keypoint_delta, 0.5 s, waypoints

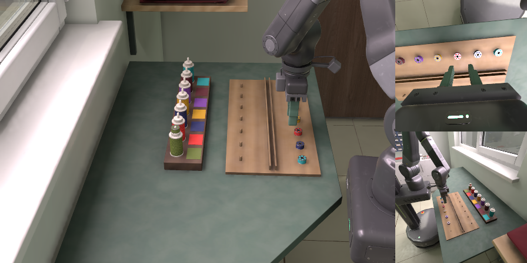R 217 746 1140, 0 100 -1, -7 -1 -100, 34. Camera 813, -1 57 82, 100 2 0

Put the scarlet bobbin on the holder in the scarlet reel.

R521519506499500501499501501
